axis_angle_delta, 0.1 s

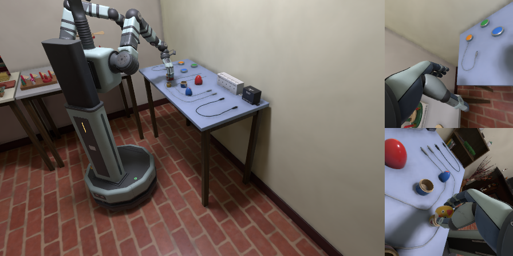R 421 -299 844, 0 0 -100, -74 -67 0, 28, tips 13 17 104, 18 58 105, 4 58 105, -10 52 102. L 504 11 1017, 0 0 -100, -100 0 0, 81, tips 13 10 103, 18 -89 104, 3 -89 105, -11 -90 102. Base. Camera -875 -938 1416, 76 29 -59, 33 -94 -3

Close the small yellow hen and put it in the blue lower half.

right position: -0.9 1.3 -0.7; rotation: 0.01 0.01 -1.00 4.8; gripper: 1.3; thumb: 0.0 0.9 -0.2; index: 0.0 -0.6 -0.1; middle: 0.0 -0.3 -0.1; ring: 0.0 0.0 0.0
left position: 0.0 0.0 0.0; rotation: 1.00 0.05 0.02 0.1
base: 0.0 0.0 0.0
